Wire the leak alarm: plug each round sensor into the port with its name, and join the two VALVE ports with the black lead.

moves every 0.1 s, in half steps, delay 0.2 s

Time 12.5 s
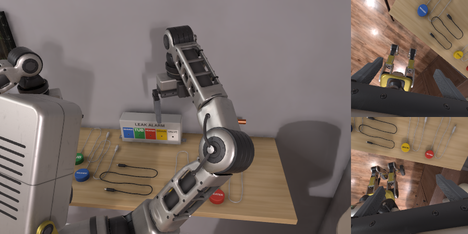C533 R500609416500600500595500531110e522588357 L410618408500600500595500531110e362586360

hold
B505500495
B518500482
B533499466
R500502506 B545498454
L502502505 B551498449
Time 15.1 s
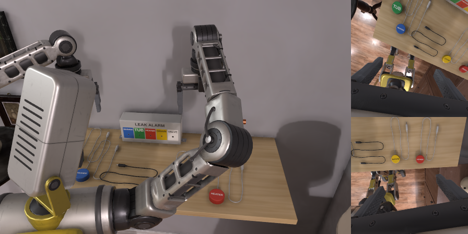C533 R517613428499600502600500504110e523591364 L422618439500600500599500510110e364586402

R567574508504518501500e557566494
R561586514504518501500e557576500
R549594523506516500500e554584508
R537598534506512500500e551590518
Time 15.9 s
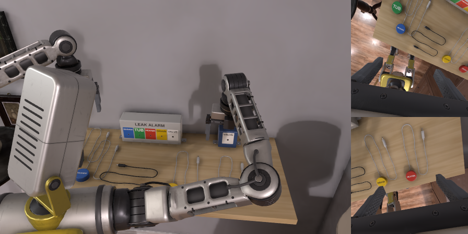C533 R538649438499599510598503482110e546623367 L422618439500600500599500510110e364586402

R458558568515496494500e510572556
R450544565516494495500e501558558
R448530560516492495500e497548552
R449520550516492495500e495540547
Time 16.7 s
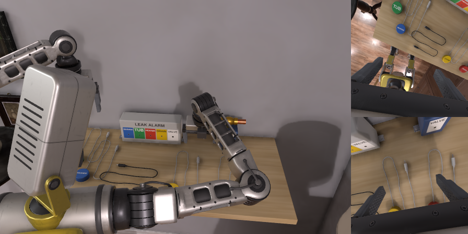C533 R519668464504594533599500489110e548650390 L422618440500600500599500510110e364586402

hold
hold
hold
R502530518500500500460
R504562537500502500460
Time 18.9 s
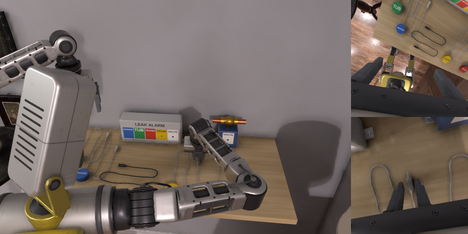C533 R519700474503594534600500491023e548655390 L422618439500600500599500510110e364586402

R500504500
hold
hold
R500504500500500500477
hold
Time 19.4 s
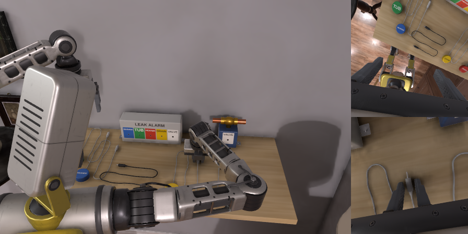C533 R519702474503594534600500491023e548655390 L422618439500600500599500510110e364586402

hold
hold
R490492503
R475468511
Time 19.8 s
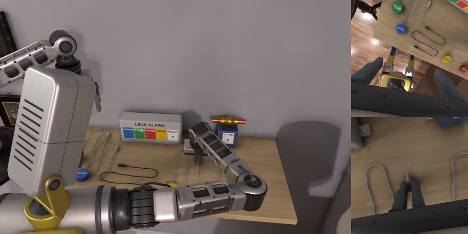C533 R519702474503594535600500491010e548655390 L422618439500600500599500510110e364586402

R456450519
R435454524
R420468530500502500500
R413482532
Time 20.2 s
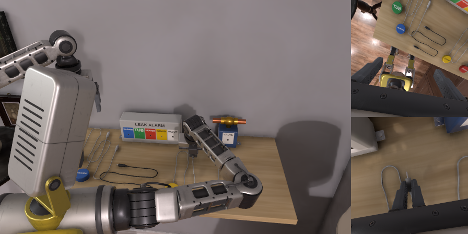C533 R510694477503594534600500491010e544661399 L422618439500600500599500510110e364586402

R411490531e448526577
R411494531500502500500e445518574
R417498533
R431502535
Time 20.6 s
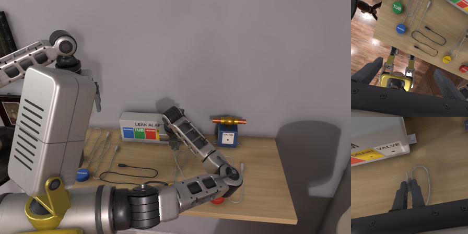C533 R493691483503594534599500489010e536667412 L422618440500600500599500510110e364586402

R452504536
R475508536
R491508526
hold
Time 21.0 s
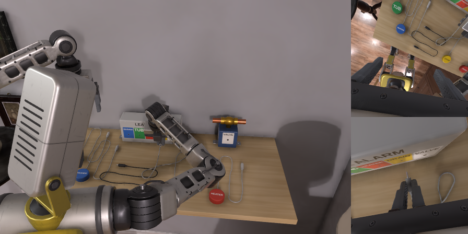C533 R480692491504594534599500489010e524670425 L422618440500600500599500510110e365586402

hold
hold
hold
R501500509
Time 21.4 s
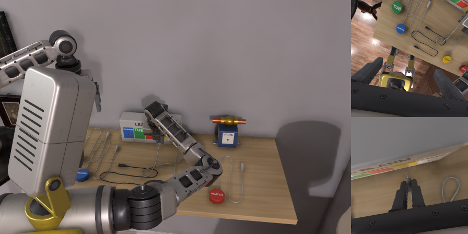C533 R479692493504594534599500489010e522670427 L422618439500600500599500510110e365586402

R503500516501500498500
R504500518
R504500520
R502500524
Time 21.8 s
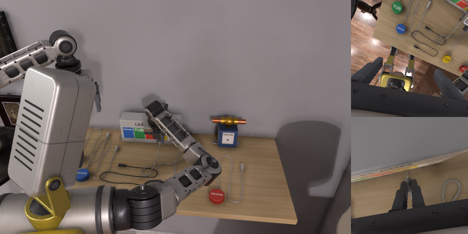C533 R479692495504594534599500489010e522670427 L422618440500600500599500510110e364586402

R504500527
R504500527
R505500529
hold
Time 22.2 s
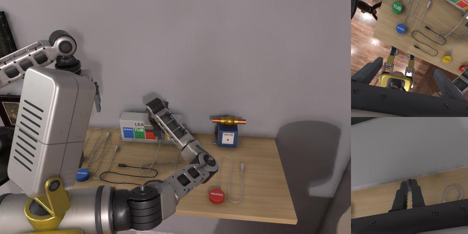C533 R480692499504594533599499489010e519669429 L422618439500600501599500510110e364586402

R505500523
hold
R503500522
R504500520
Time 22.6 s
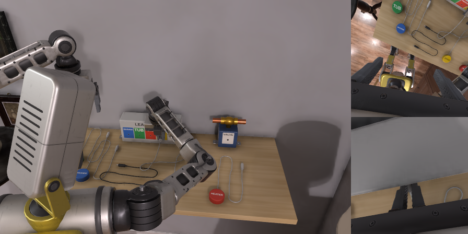C533 R480692500504595531599499489010e518669430 L422618439500600501599500510110e365586402

R502500511
R502500501508500501513
R501500498
hold
hold
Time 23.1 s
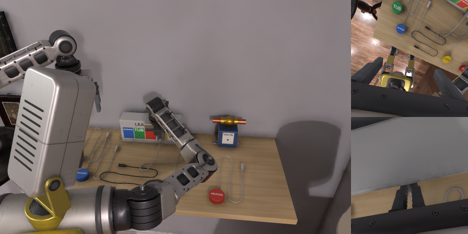C533 R480692500504594533599500489019e519669430 L422618440500600500599500510110e364586402

R501496498
R508470488
R521444476
R548450464500502500500
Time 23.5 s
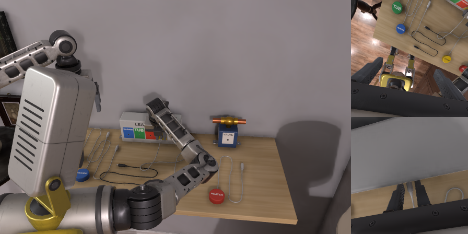C533 R480692500504594534599500489023e519669429 L422618440500600500599500510110e364586402

R575472460
R590490461500502500500
R593496462500502500500
R593500462e558478429
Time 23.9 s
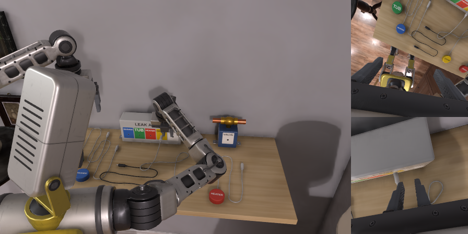C533 R493682492504594535599500488023e530665420 L422618440500600500599500510110e364586402

R595500463498502499500
R595500463498504499500
R593500462
R593500462500502500500
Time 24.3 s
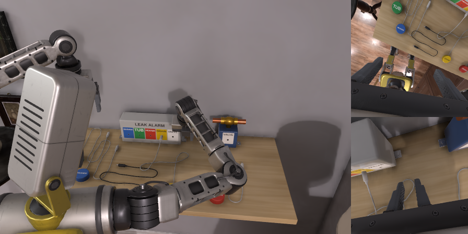C533 R514682484505594534599500487023e542660405 L422618439500600500599500510110e364586402

R594500460500502500500
R593500462500502500500
R593498462500504500500
R593500462
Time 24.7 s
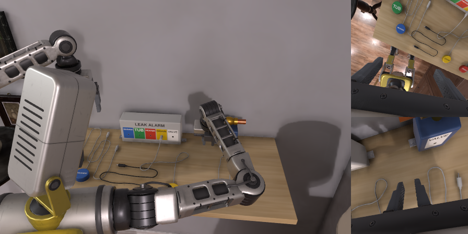C533 R534682475505594534599500485023e549650388 L422618440500600500599500510110e364586402

R593502462500502500500
R586510466500502500500
R571520472
R546532482498502499500
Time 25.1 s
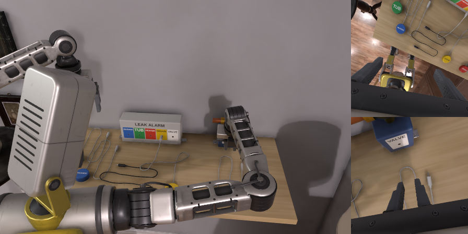C533 R555683467506594534599500483023e550639376 L422618439500600500599500510110e364586402

R522538491
R508526496
hold
hold
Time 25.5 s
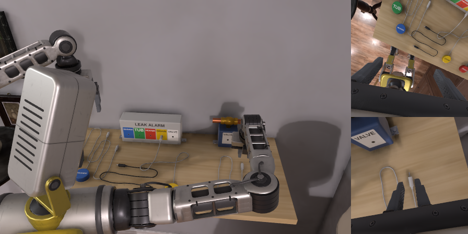C533 R564689464506594533598500482023e550637374 L422618440500600500599500510110e364586402

hold
R497524501500502500500
R496546501
R496552499500502500500
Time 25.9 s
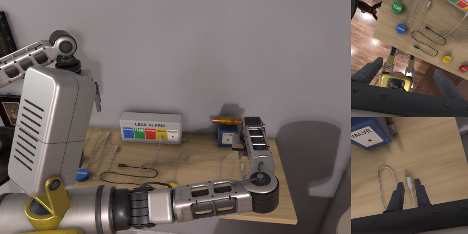C533 R564690464507594534598500482023e550637374 L422618440500600500599500510110e364586402

R498542499
R498532499
R498522499
R500512500
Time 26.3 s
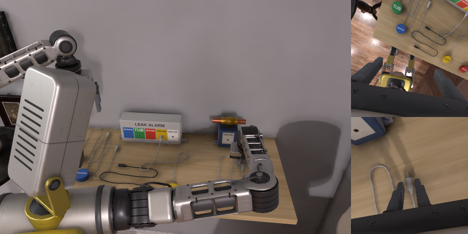C533 R563700464507594533598500480023e550637375 L422618439500600500599500510110e364586402

hold
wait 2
R500504500500500500477
hold
hold
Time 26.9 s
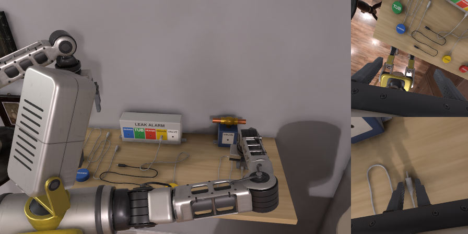C533 R563702464507594534598500480023e550638375 L422618439500600500599500510110e364586402

hold
R497486503
R487454506
R467428510
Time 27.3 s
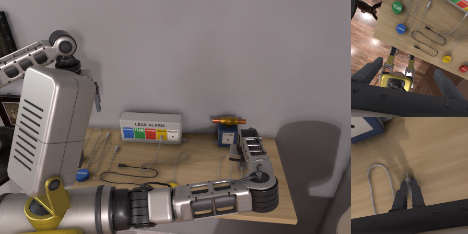C533 R563702464507594534598500480010e550638375 L422618439500600500599500510110e364586402

R444424515500498500500
R425440521
R409468526499498502500
R400488527
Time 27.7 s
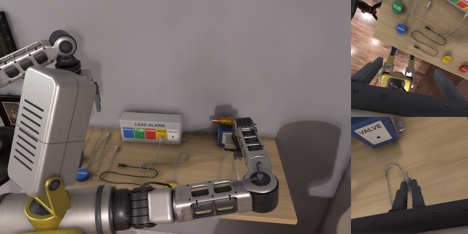C533 R553688467507594534598500481010e550639377 L422618439500600500599500510110e364586402

R397496528500496500500
R397498528
R397498528500496500500e482560572
R397498528
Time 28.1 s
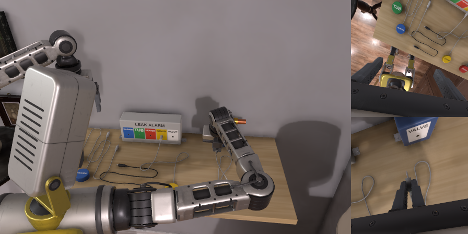C533 R534685471506594534599500483010e550647385 L422618439500600500599500510110e364586402

R395498528500496500500
R396500526
R398500526
R397500528499496502500e446524577
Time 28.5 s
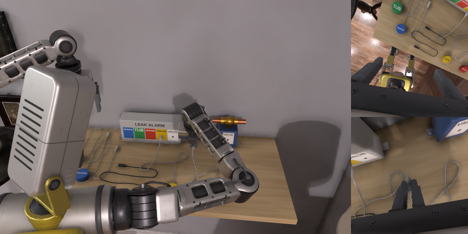C533 R512684477505594534599500485010e544660402 L422618439500600500599500510110e364586402

R397498528e448502571
R397498528502496501500e450484565
R397500528e445488562
R409512530500498500500e441498556
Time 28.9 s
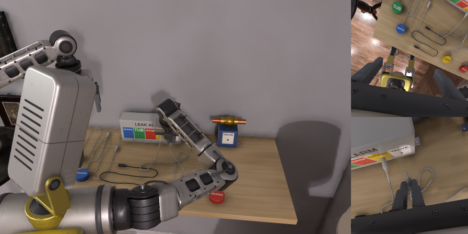C533 R486684484504594534599500487010e529664423 L422618440500600500599500510110e364586402

R428528537
R456536536
R481536530
R496528518
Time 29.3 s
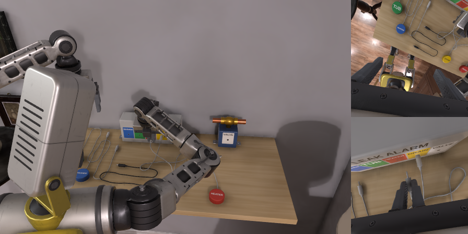C533 R469687490504594534599499489010e519664431 L422618440500600500599500510110e364586402

hold
hold
R502500501
hold
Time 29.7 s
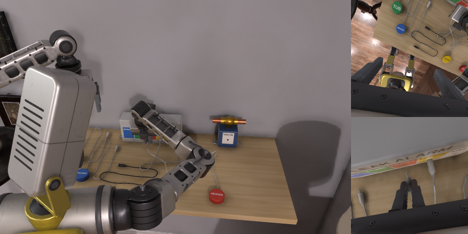C533 R467692494504594534599500489010e516666432 L422618440500600500599500510110e364586402

R501500504
R502498513
R502498520
R502500520
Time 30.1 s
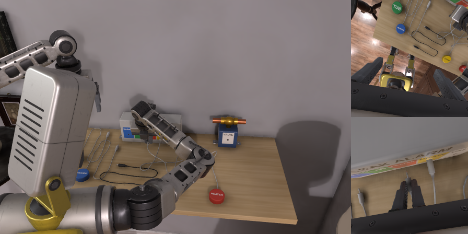C533 R467693495504594534599500489010e516666432 L422618440500600500599500510110e364586402

R504500520
R504500525
R503500528
R503500528
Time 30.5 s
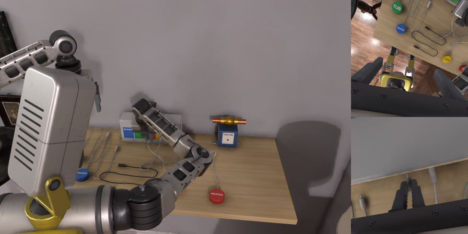C533 R467692499504594533599500489010e514665434 L422618439500600500599500510110e364586402

R504500531
hold
hold
hold
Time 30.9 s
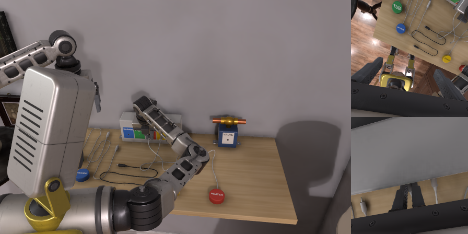C533 R467692501504595531599499489010e512665435 L422618439500600501599500510110e364586402

R502500511
R499500502508500501513
R500500500
hold
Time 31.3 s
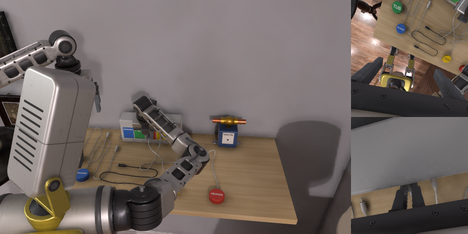C533 R467692502504594533599500489023e513665435 L422618440500600500599500510110e364586402

hold
R499494497
R487470489
R470444481
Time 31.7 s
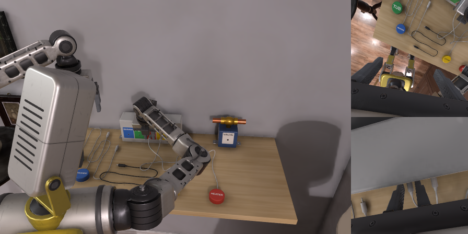C533 R467692501504594534599500489023e513665435 L422618440500600500599500510110e364586402

R439450479e466474524
R412472485e452470530
R398490488e438474532
R396498490500502500500e429488528
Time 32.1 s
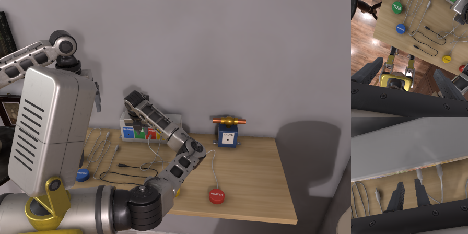C533 R458683497504594534599500489023e509661438 L422618439500600500599500510110e364586402

R403508492e428496524
R416520492
R445532494
R473538497
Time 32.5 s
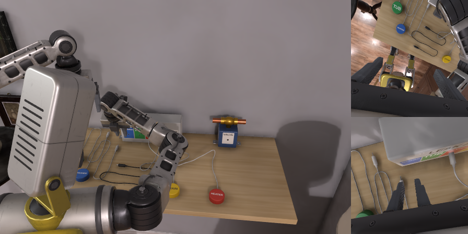C533 R436684495504594534599500488023e494658444 L422618440500600500599500510110e364586402

R492526499
hold
hold
hold
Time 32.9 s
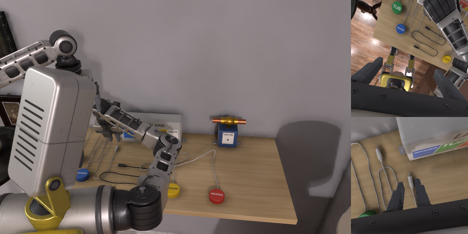C533 R430690495504594534599500488023e489661445 L422618440500600500599500510110e365586402

R500524500500498500500
R499546502500496500500
R500552500
R500544500
R500532500
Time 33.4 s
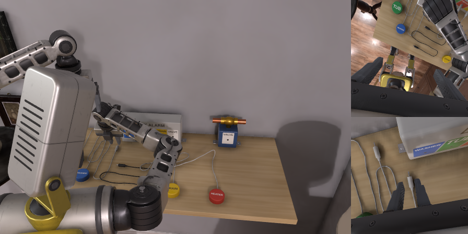C533 R430695495504594534599500490023e490664444 L422618439500600500599500510110e364586402

R500522500
R502512501
hold
hold
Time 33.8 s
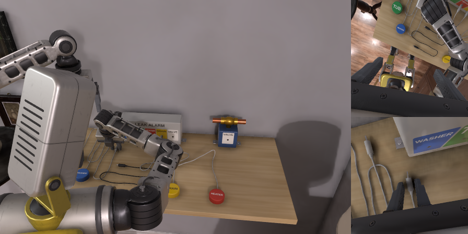C533 R430702495503594534600500490023e490667443 L422618440500600500599500510110e364586402

R500504500500500500477
hold
hold
hold
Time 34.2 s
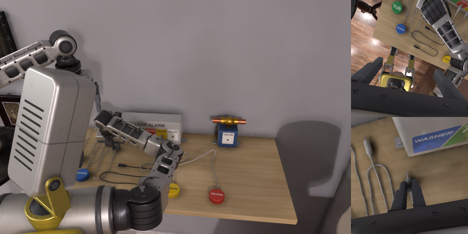C533 R431702495503594534599500490011e490668443 L422618439500600500599500510110e364586402

R502498501
R510474501
R521446501
R539444498500502500500
R552460497
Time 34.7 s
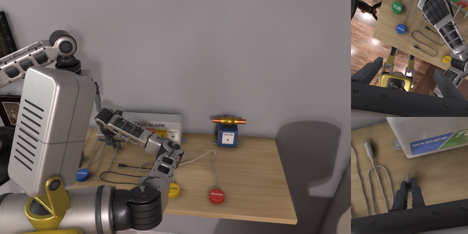C533 R433697495503594534599500490010e492665443 L422618440500600500599500510110e364586402

R544484509e532486494
R525502519
R511508517
hold
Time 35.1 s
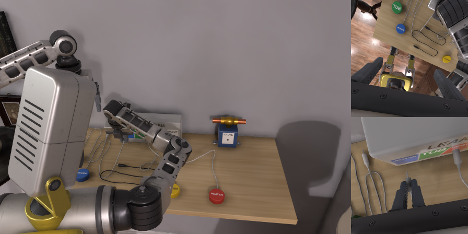C533 R441692496504594534599500489010e498663442 L422618439500600500599500510110e364586402

hold
hold
R502500507
R501500515
R502498520
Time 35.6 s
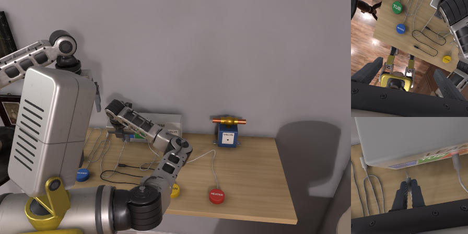C533 R442692498504594534599500489010e498662442 L422618440500600500599500510110e364586402

R501498522
R502498524
R504500527
R504500527
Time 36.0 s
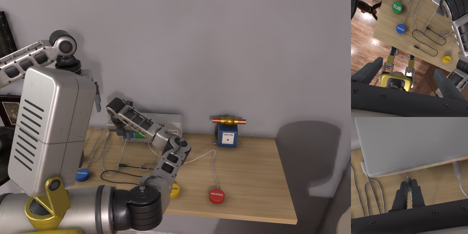C533 R442692502504594534599500489010e496662443 L422618439500600500599500510110e364586402

R503500528
R502500524
hold
hold
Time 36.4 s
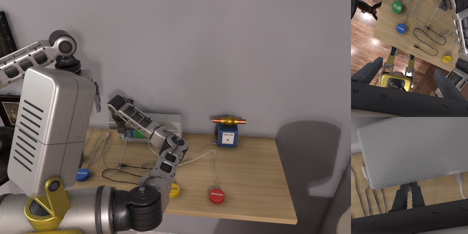C533 R443692504504595531599499489010e494661443 L422618439500600501599500510110e365586402

R502500511
R502500501508500501513
R501500498
hold
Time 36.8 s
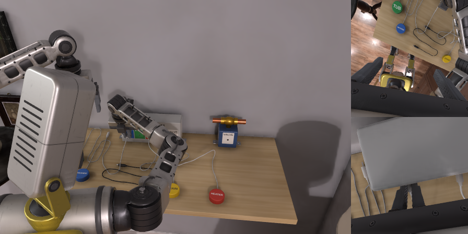C533 R443692504504595532599499489010e494661443 L422618439500600501599500510110e364586402

hold
hold
hold
R499496497
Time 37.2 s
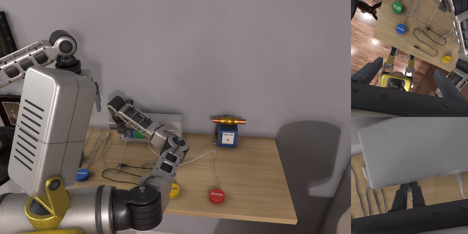C533 R443692504504594534599500489023e495661443 L422618440500600500599500510110e364586402

R491472484
R478450471
R448452474500496500500
R420468487500494500500
